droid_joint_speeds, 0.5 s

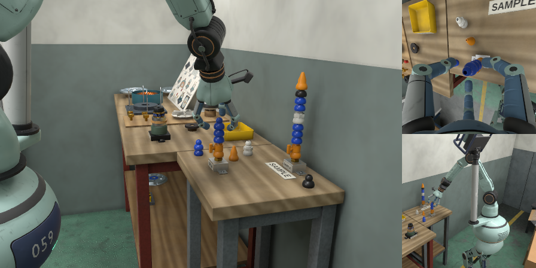R joints -38 23 116 52 17 89, 353 393 938, 11 49 -87, -15 -85 -50, 56, tips 0 -36 147, 31 17 146, -32 17 146. Torso joints 268. Base. Camera 383 -503 1162, -9 96 -28, 100 9 1

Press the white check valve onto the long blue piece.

[-0.12, -0.11, -0.02, 0.33, -0.27, 0.07, 0.60, 0.000, 0.000, 0.000, 0.000, 0.000, 0.000, 0.000, 0.000, 0.000, 0.000, 0.000, 0.000, 0.000]
